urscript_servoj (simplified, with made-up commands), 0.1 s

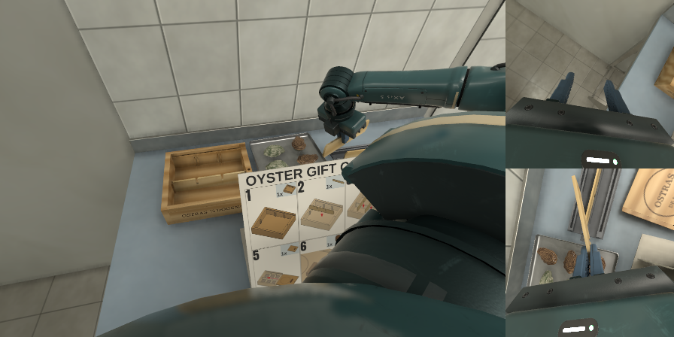R joints 79 97 -95 108 -121 84 111, 311 -601 159, -4 -47 -88, -100 7 1, 4. L joints 92 62 -103 125 -127 62 65, 483 218 205, 57 -10 -82, -16 -99 1, 56. Torso joints 498. Base. Head -42 46. Camera 89 -54 577, 52 -47 -72, -67 -74 0
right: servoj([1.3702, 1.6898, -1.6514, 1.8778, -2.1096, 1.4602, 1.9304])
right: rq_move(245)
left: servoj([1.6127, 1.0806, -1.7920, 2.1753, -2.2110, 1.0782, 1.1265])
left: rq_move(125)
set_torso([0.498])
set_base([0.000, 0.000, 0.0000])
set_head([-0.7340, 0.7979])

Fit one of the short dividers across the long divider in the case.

right: servoj([1.3659, 1.6130, -1.6070, 1.9895, -2.1317, 1.4937, 1.8893])
right: rq_move(255)
left: servoj([1.6117, 1.0810, -1.7922, 2.1751, -2.2115, 1.0773, 1.1263])
